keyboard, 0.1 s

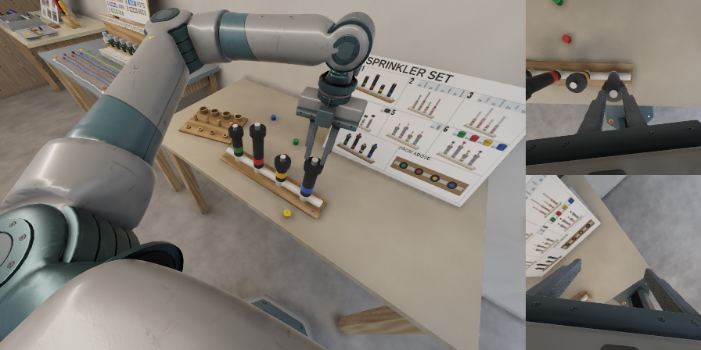R 566 154 240, 0 100 0, 9 0 -100, 128. L 139 364 367, 0 100 0, 88 0 -48, 32. Base. Camera 572, 0 77 64, 100 0 0

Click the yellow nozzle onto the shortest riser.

L> r4
